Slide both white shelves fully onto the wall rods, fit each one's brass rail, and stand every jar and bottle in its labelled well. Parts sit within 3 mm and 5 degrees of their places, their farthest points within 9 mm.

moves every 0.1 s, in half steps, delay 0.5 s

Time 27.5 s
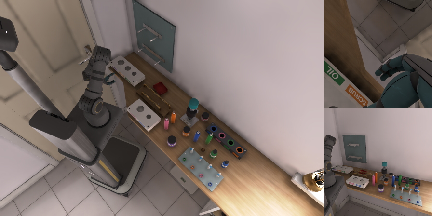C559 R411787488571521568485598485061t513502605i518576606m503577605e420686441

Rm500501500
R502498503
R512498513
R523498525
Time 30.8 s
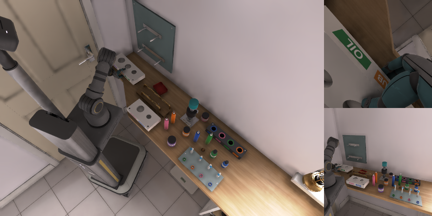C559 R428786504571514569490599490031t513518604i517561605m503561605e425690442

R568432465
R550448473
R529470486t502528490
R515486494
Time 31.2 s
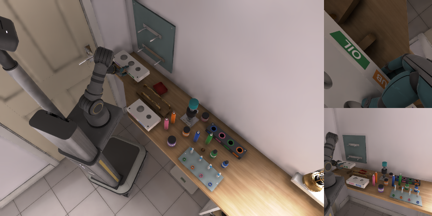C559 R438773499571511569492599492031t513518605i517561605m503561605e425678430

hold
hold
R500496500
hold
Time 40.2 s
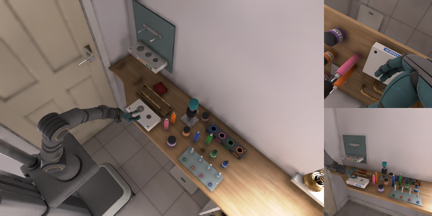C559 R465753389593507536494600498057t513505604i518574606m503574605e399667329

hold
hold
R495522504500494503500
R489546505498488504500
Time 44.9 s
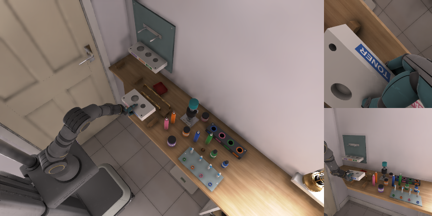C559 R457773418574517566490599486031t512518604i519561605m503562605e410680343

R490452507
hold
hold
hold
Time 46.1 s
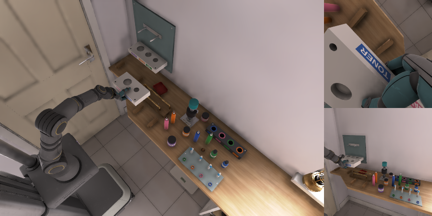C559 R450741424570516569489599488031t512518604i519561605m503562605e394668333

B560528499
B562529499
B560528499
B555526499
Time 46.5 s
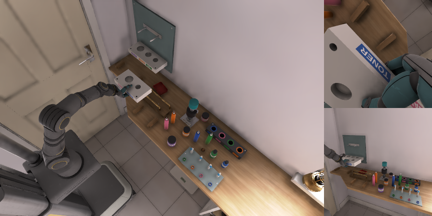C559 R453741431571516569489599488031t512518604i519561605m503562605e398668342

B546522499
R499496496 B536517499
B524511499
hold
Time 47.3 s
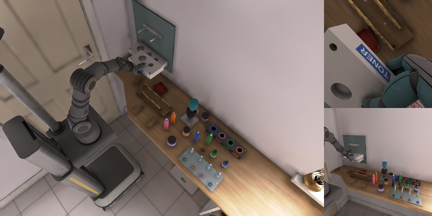C559 R470741476571517569489599488031t512518604i519561605m503562605e414668385

hold
hold
R485478511
R470454527
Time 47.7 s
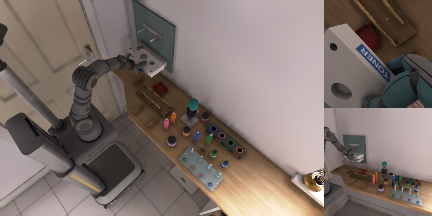C559 R471741477571516568489599488031t512518604i519561605m503562605e415668388

R450424547503498500500
R440404557
R433392561
R435392560
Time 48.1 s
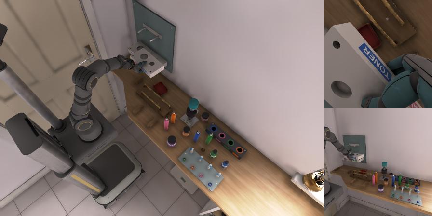C559 R471741478571516568489599488031t513518604i517561605m504562605e415668388

R446406552
R460428540
R478456521
R492478509
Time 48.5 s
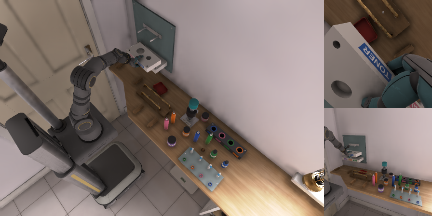C559 R465731484571516569488599489031t513518604i517561605m504562605e413667387

hold
hold
hold
hold
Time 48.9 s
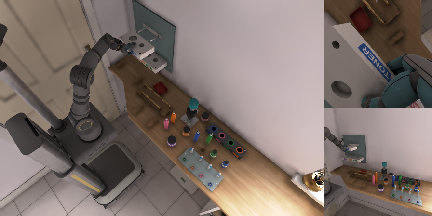C559 R455715493570516569488599489031t513518604i517561605m504562605e412667390

hold
hold
hold
R511500502500496500500
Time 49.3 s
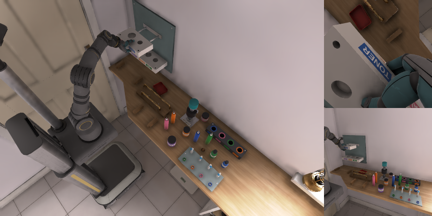C559 R453713495570516569488599489031t513518604i517561605m504562605e412667391

R519500509499492498500
R524500512500490497500t502526491i500481495
R522498516502494499500
R521498515
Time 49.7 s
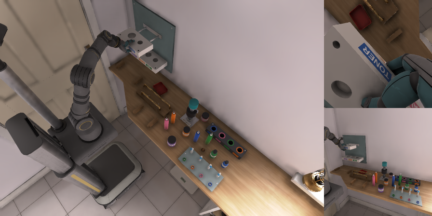C559 R453713495570516569488599489031t513518604i517561605m504562605e412667390

R518498514
R513498511
hold
hold
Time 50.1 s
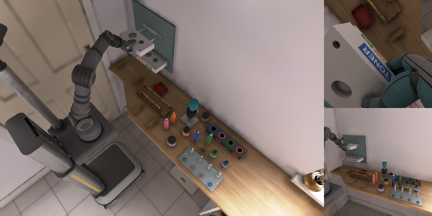C559 R456713496568516571489599488031t513518604i518561605m504562605e413668391

hold
hold
R511498505t502527490i499480494
R514498509t502529490i499479494m500488497
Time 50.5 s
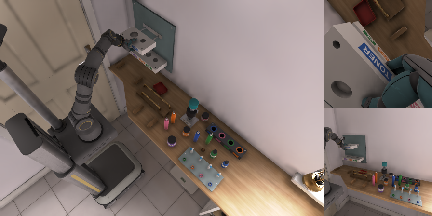C559 R458713498567516572489599488031t513519604i518561605m504562605e416670393

R519498513
R521498515m500488496
R521500515
R521500515
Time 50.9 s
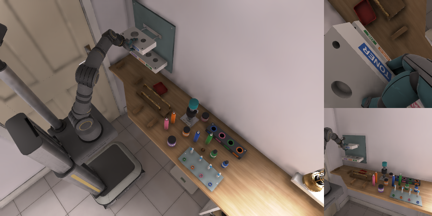C559 R458713499567516572489599489031t513519604i518561605m504562605e416670393

R519500513
R521500515t502522493i499484496m500491498
R523500518t501508498i499494499m500497499
R528502522t500499500i500501500m500501500
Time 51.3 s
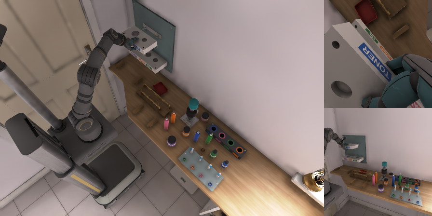C559 R460713500567516572489599489031t513519604i518561605m504562605e417671395

R531504525t500498500m500501500
R529504523502500499500t500498500i501501500m500502500
R531504525505504494500t500499500i500502500m500503500
R534504530508506491500t501496500i500506500m500506500
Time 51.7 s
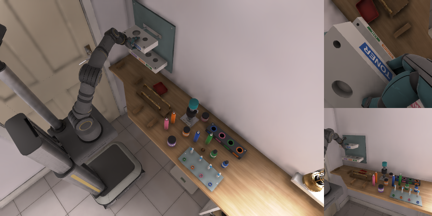C559 R461713502567515572489599489031t513519604i518562605m504562605e419672396

R532504531508508491500t501495500i499507500m500504500
R536504533507506492500i499506500m500502500
R536502533i499504500
R534500530
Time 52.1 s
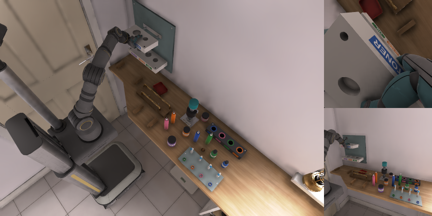C559 R466713506568514572490599489038t512514604i519564605m504564605e421675400

R531498529
R531500529t500504500i500498500m500499500
R531500529t500510500i500494500m500498500
R531500529t500514499i500491500m500496500
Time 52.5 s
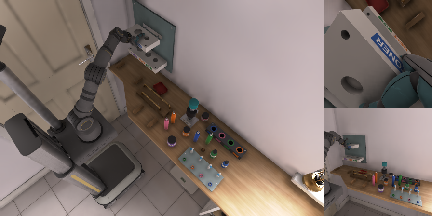C559 R469714509571508570495600494048t513509604i518571605m504568605e421678403

R531500529t500510499i500494500
R530500528t500504500i500499500m500499500
R524500522t500501500i500503500m500501500
Rt500501500m500502500
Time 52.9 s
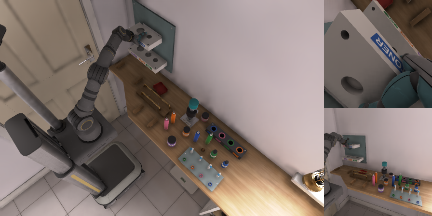C559 R473714512571508570495600494047t513510604i517571605m504568605e423681407

Rt500499500i500503500m500502500
Rm500502500
Rt500499500i500502500
R516498515
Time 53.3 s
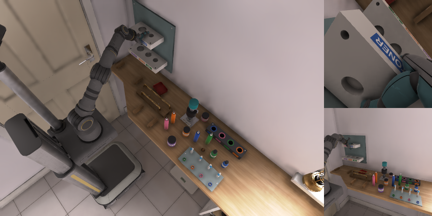C559 R476714515571507570495600494038t513515604i517565605m504565605e424685410

R501498502i500499500m500499500
R484498485i500499500m500499500
R459498461t500499500i500501500m500501500
R436498436t500498500i500502500m500503500
R421498419t500495500i500504500m500505500
R423500418t500492500i500505500m500506500
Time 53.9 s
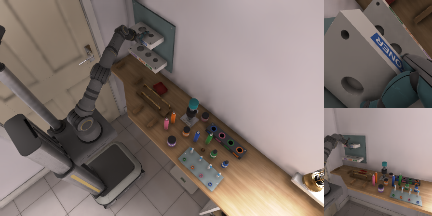C559 R476714515571508570495600494043t513513604i517569605m504568605e425686411

R435502431i500503500
R451502447
R472500468
hold
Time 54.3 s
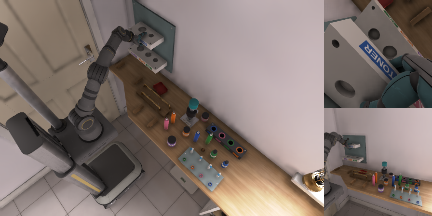C559 R470714511571507570496600495044t513512604i517570605m504568605e422678404

hold
hold
hold
R502500499t514508501i501508499m500504501
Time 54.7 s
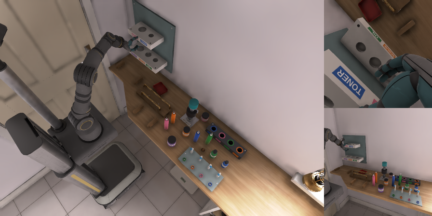C559 R458714498571507570496600495056t512505604i517574605m504574605e413669393

Rt536525496i502521494m500515501
Rt546546482i503534486m500532496
Rt532560467i504535480m500545484
Rt498562461i503525482m500537480
Rt485542472
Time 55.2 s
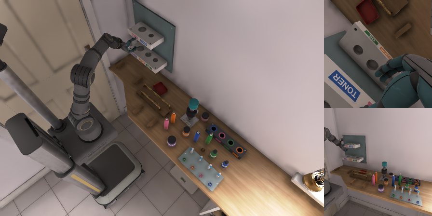C559 R457714497571507570495600495057t512505604i517574605m504574605e412668392

Rt486519487i501504496m500504497
Ri500494505m500496504
Rt501499501i498475512m500481512
Rt504496503i497458509m501462510
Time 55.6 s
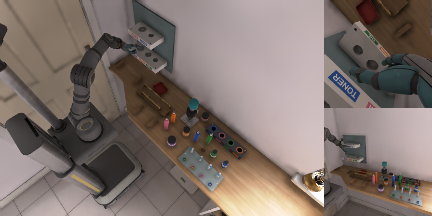C559 R457714497571507570495600495049t562546590i520607593m503607602e412668392

Rt503496504i498461500m501454501
Rt503496503i499474493m500465493
Rt502497502i500489495m500483493
hold
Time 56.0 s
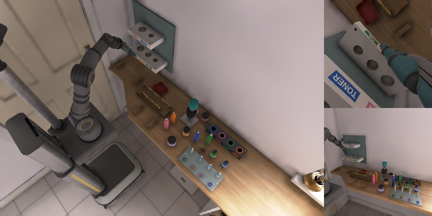C559 R457714497571507570495600495023t549586562i522618584m503625590e412668392

hold
R506512491495492494500i500493497m500492497
R511524485489484485500i499489494m500488494
R517538475483476477500i499490494m500488493
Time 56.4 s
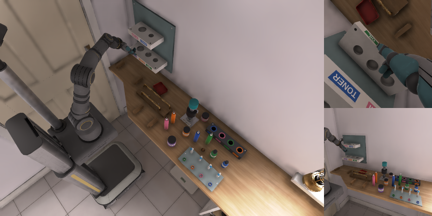C559 R457714497571507570495600495000t552582566i519572590m504576596e412668392

R519542471481474474500i500491493m500490492
R520546470480472473500i500498498m500498498
R520546470477470472500i500498498m500497498
R520546470477470472500t498501500i500497497m500497497
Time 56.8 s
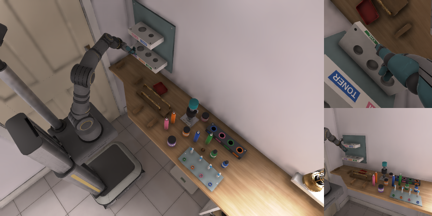C559 R457714496571507570496600494000t554580567i520566588m504569592e412668391

R519546471477470472500t496502499m500496496
R519546471477470472500t496502499i500496496m500496496
R520546473477470472500t502499500i500499499m500499499
R522544472477470472500
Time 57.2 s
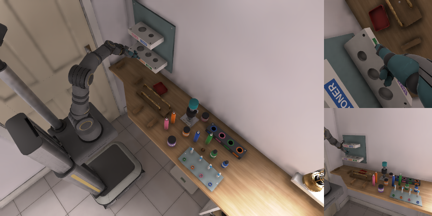C559 R459721493561505579511598484000t554580567i519555580m504556584e411667389

R522544472479470471500
R522542472479470471500
R522542472477468472500
R522540472477470472500
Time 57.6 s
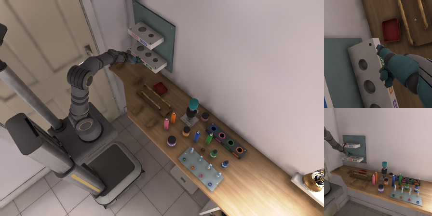C559 R461729488547508588531592475000t551582566i519551577m504552580e410666388

R523540473477470472500
R521538475479470471500
R521536475477468472500
R522536476477468472500
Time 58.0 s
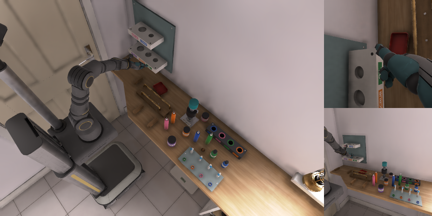C559 R464736484532513594551581471000t554580567i519551576m504552580e412666387

R522534476477470472500
R521534477479470471500
R521532477479470471500
R521532477477468472500
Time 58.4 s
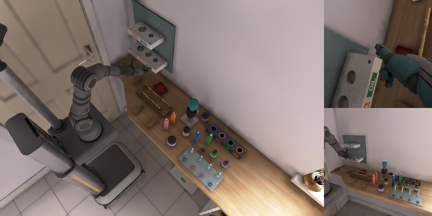C559 R467744479518522596568567472000t554580567i519551576m504552580e415667387

R523532478477470472500
R523532478477470472500
R523532478477470472500
R522532479477470472500
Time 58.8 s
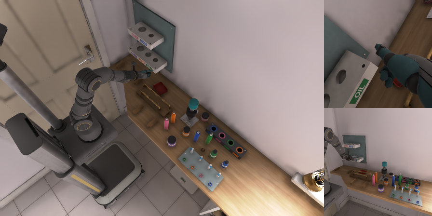C559 R470750475505533594583551477000t554580567i519551576m504552580e420669386

R522532479477470472500
R522534479479470471500
R522534476479470471500
R522534476477470472500
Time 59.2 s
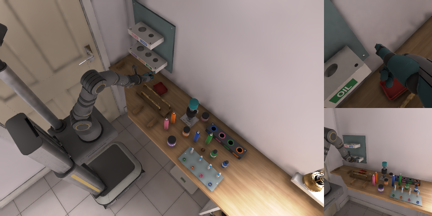C559 R473756471495545589593534488000t554580567i519551576m504552580e425671385

R522534479477470472500
R520534480477470472500
R520534480478470474500
R520532480478470474500
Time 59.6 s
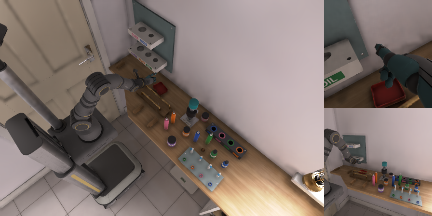C559 R477762467489558581598518501000t554580567i519551576m504552580e429673384

R520534480477470472500
R520534480477468472500
R520534480477468472500
R520534480477470472500
